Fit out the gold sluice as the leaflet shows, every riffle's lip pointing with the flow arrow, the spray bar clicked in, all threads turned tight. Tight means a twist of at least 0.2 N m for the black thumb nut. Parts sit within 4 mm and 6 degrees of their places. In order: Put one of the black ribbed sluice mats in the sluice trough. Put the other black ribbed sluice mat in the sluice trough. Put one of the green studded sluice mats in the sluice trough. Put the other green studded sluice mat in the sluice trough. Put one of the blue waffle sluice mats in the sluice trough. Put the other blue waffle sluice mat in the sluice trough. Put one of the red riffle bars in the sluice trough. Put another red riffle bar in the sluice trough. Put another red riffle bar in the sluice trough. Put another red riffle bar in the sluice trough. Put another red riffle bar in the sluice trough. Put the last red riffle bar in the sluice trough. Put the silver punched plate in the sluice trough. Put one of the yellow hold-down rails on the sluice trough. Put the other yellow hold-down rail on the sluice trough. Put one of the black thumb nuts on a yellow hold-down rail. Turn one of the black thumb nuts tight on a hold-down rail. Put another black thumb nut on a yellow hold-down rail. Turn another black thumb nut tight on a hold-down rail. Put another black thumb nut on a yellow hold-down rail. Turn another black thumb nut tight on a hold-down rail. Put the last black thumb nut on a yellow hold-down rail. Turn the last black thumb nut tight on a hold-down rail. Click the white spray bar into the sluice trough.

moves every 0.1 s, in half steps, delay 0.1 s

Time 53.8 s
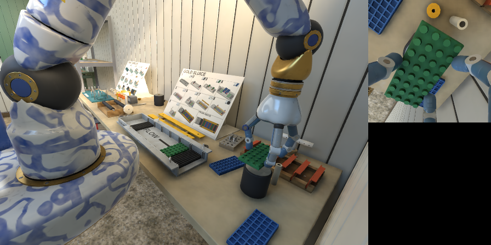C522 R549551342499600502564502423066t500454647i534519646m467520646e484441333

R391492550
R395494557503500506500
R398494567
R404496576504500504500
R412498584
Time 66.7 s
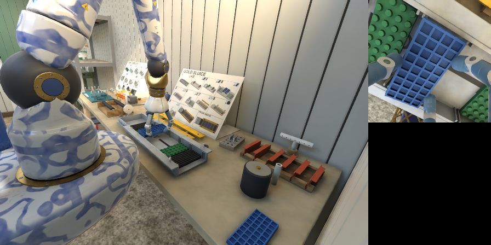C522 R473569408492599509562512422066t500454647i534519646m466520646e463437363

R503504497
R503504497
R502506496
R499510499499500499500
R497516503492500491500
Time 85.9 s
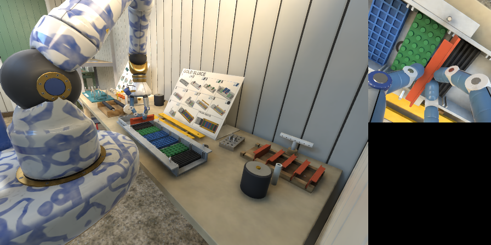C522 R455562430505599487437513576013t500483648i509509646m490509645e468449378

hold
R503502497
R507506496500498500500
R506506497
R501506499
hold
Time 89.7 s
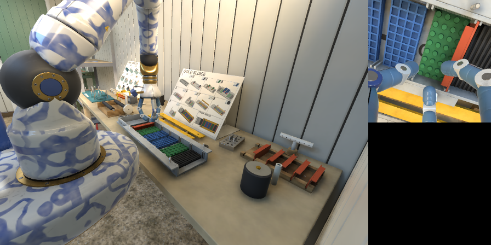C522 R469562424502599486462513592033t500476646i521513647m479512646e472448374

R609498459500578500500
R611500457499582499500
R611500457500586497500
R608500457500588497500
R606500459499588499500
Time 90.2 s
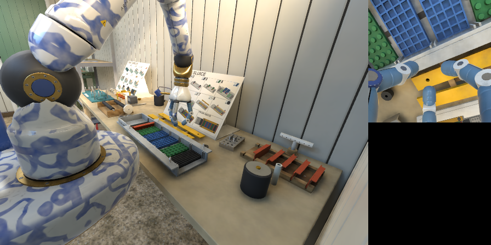C522 R498562414492599489537513592033t500476646i521513647m479512646e480447364

R606500459499588499500e538514476
R603500459499588499500
R604500456499590499500
R603500459500588497500
R608500457500588497500
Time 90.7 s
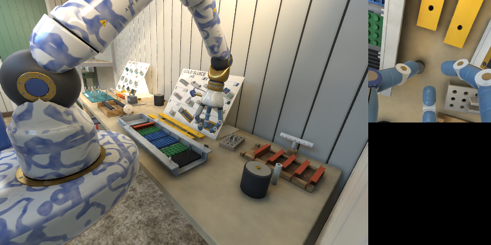C522 R526562403486599497594514532033t500476646i521513647m479512646e489451359

R606502456501586499500
R606504456501586499500
R605506457499580499500
R606508459499576499500
R602510460499568499500
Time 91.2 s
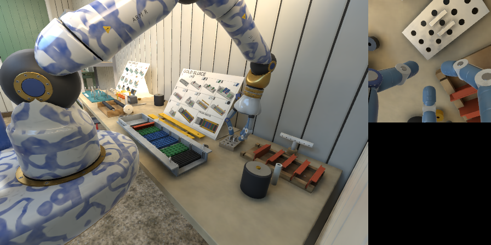C522 R555563391487599507588514455033t500476646i521513647m479512646e499460356

R593512462500558497500
R572512472500542497500
R546510482501524499500
R520504492501510499500
R506500497
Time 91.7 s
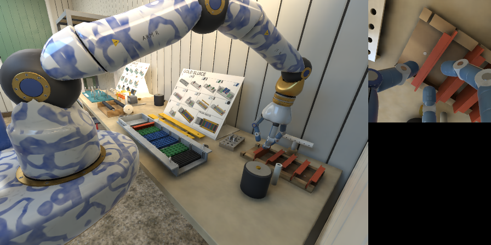C522 R575566384491599511563515423033t500476646i521513647m479512646e509473354

R500500500499500499500
hold
hold
R497512503
R497526506
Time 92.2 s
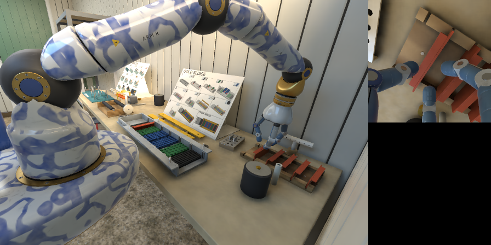C522 R575566384491599511562514423033t500476646i521513647m479512646e509474354

R498532504500502500500
R501530501
R500518500
hold
hold
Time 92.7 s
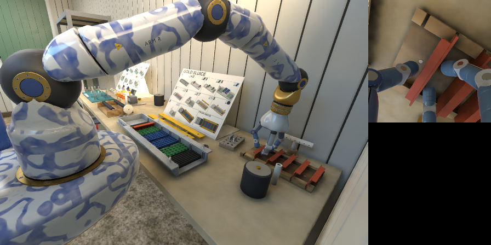C522 R575573385491599511562514422033t500476646i521513647m479512646e510477355

hold
Rt500505500i495497500m504498500
Rt500511500i491494500m509495500
Rt500512500i490494500m510495500
Rt500501499i499499499m501500499
Rt500502497i497497497m502497497
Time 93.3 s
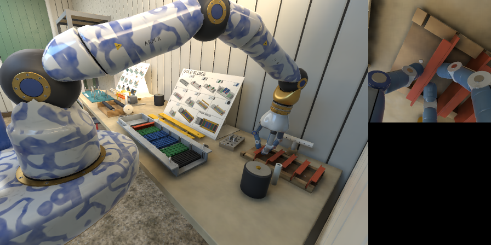C522 R575573385491599511562514422019t500483648i515510648m485510647e510477355

Rt500504497i496496496m503496497
Rt500507497i495495497m504495497
Rm504496498
Rt500506498i497496499m503496499
hold
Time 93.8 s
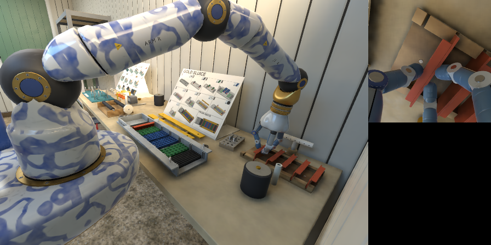C522 R575573385491599511562514422017t500482646i513509645m486509645e510477355

hold
R500484500
R500472500i498495498m502495498
R499478499
hold
Ri496497498m504497498
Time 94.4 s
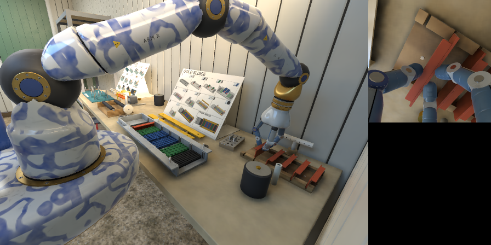C522 R575569384491599511562514422017t500482647i513508646m486508646e509475355

hold
R499494501500498500500
R487476504500486500500
R470458509500472500500
R437456520500452500500
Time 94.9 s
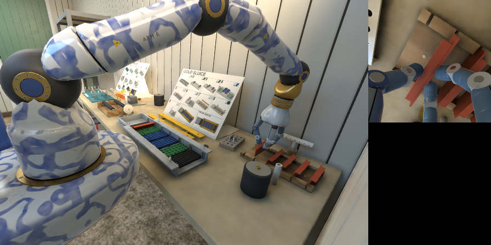C522 R574567385491599510565514425016t500482647i512509646m487509645e508473355

R407466529500432500500
R394476533500420500500e455438495
R391484536499412501500
R393492534499410501500
R395496534500410503500
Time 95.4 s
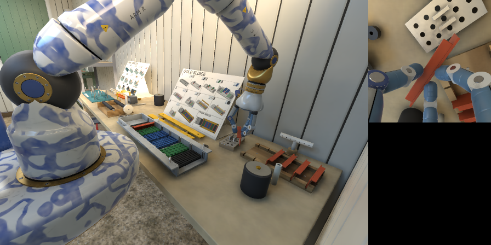C522 R550559392488599504597513478016t500482647i512509646m487509645e497457354

R397498533500408503500
R400500533499408501500
R401500532499408501500
R403500530500408503500
R403498530500410503500
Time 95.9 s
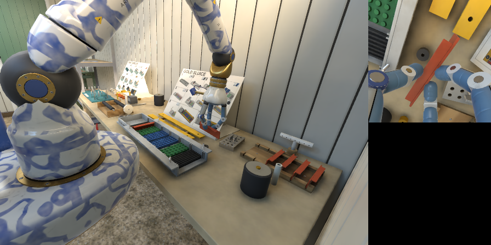C522 R523559400490599493580512559016t500482647i512509645m487509645e486448356

R401498532499410501500
R398500532499410501500e474484510
R394500533499410501500
R393502531499412501500
R390504531500414503500
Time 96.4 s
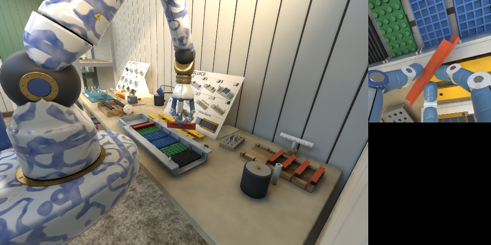C522 R496559408498599487506513599016t500482647i512509645m487509645e477443359

R390506531500422503500
R397508530499432501500
R423514523500450500500
R450516514501470501500
R476510506500486503500
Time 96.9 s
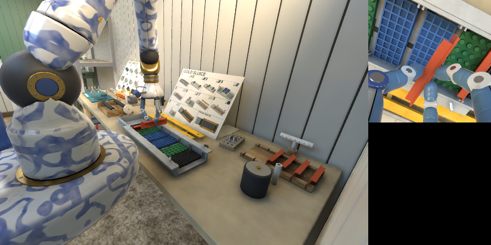C522 R469561416507599488443514581016t500482647i512509645m487509645e470442366

hold
hold
hold
R501502499
R501506499
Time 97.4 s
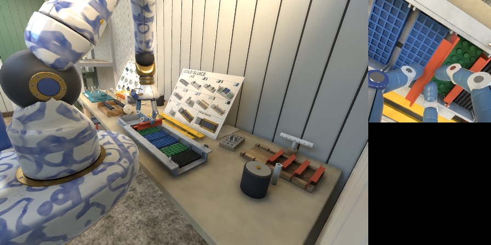C522 R466562417507599488437513577016t500482647i512509645m487509645e470443368

R500508500
R500506500
R500504500
R500504500
R500504500
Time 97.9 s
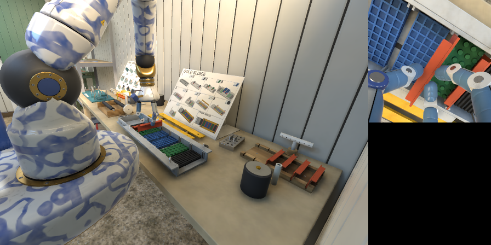C522 R466564416507599488438513577016t500482647i512509645m487509645e470443369

R500504500501498499500
R500504500
R500504500500500500500
hold
hold
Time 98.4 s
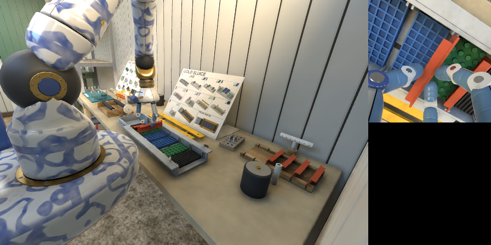C522 R466565416507599489437513577016t500482647i512509645m488509645e470444369

hold
R500488500
R500480500
R500484497
hold
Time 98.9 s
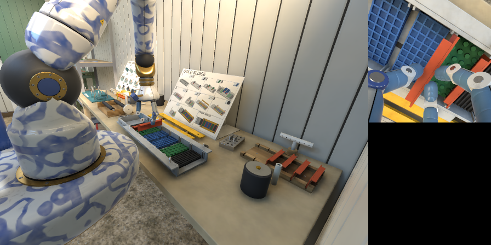C522 R466563416507599489437513577016t500482647i512509645m488509645e470443368

R500500500
hold
hold
R501502501499500501500
R501504501497500506500
R501504501
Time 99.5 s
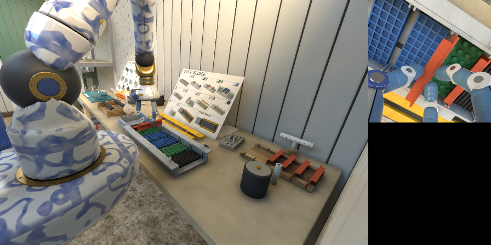C522 R466563416507599488437513577016t500482647i512509645m488509645e470443368

R500504500
R499506499
R500506500
R500504500
R500504500
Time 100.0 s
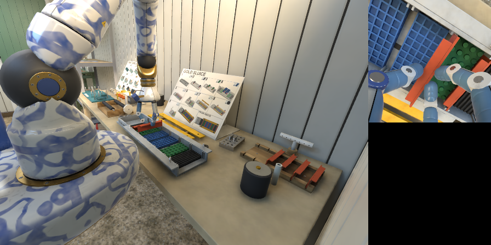C522 R466565417504599487437513577016t500482647i512509645m488509645e472444369

R500504500
R500504500
hold
hold
hold
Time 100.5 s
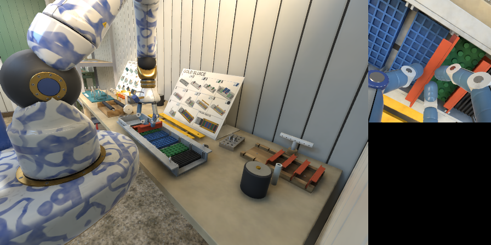C522 R466566417505599487437513577016t500482647i512509645m488509645e472445370

R500508500
R500518500
R500524500
R500522497
R499518499
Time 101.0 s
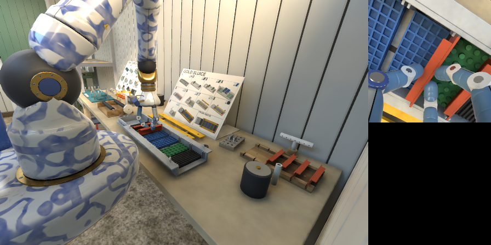C522 R466570417504599487437513577016t500482647i512509645m488509645e473447372

R500512500t500505498
R500506500t500503498i500498499m500498499
Rt500498500i505500501m496501501
Rt500495500i508502501m493502502
Ri508503501m492503501
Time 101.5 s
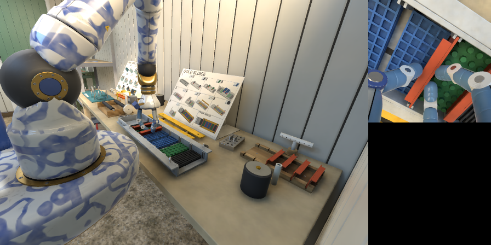C522 R466572417504599487437513577019t500480647i514509645m486509645e473448373

Rt500497500i506502501m495502501
Rt500499500i502501500
hold
hold
R504472499t500499500i501501500m499501500
R514448495
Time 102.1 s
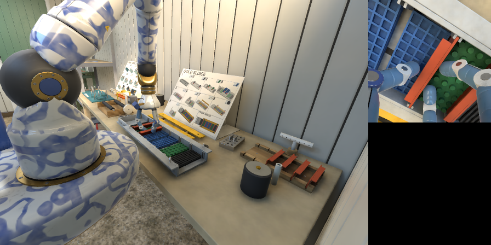C522 R466572417504599487437513577030t500477647i520511646m480512647e473448373

R550456481t500499500e512480454
R590478468499500499500e527492453
R610494463e534500457
R613500460500500497500e537504463
R613502460
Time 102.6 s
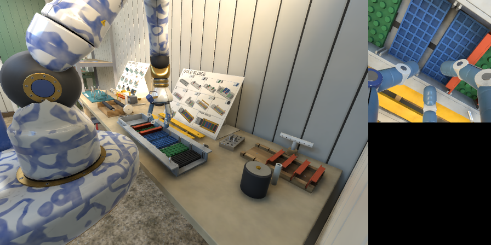C522 R483564411505599487437513577032t500476647i521512646m479513647e477444362

R613504460
R615504459
R615502459500500497500
R612502459502500496500
R612504459
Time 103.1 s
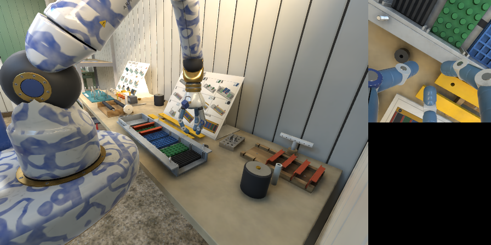C522 R514564400505599488437513577032t500476647i521512646m479513647e488448353

R612504459
R612504459500500497500
R613502460
R612502459502500496500
R612502459
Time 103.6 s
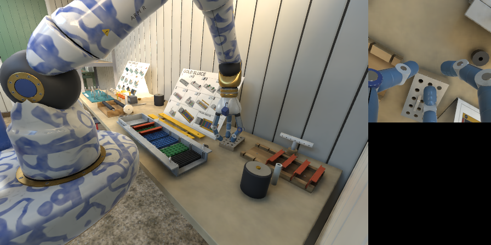C522 R545565389506599489437513577032t500476647i521512646m479513647e499456346

R612502459
R609502462499500496500
R602502466
R577502475
R553500484
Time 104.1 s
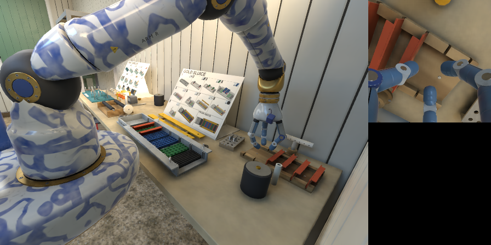C522 R574566378507599489437513577032t500476647i521512646m479513647e510471342

R526498492
hold
hold
hold
R501500501501500499500
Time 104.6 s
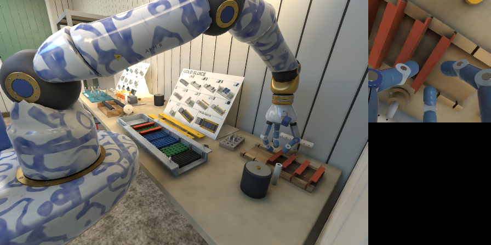C522 R581566376508599489437514577032t500476647i521512646m479513647e512475342

R501502501
R500512503e504510496
R498522504500502500500
R500530503
R500530500
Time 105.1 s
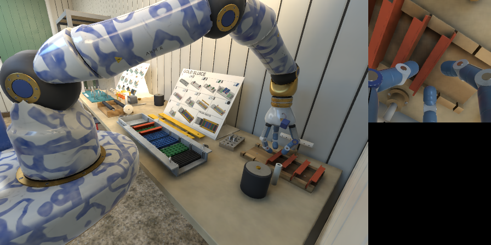C522 R581569377509599489438514577032t500476647i521512646m479513647e513477342

R500520500
hold
hold
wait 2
Rt500503500i498499500m502498500
Rt500508500i493496500m507495500
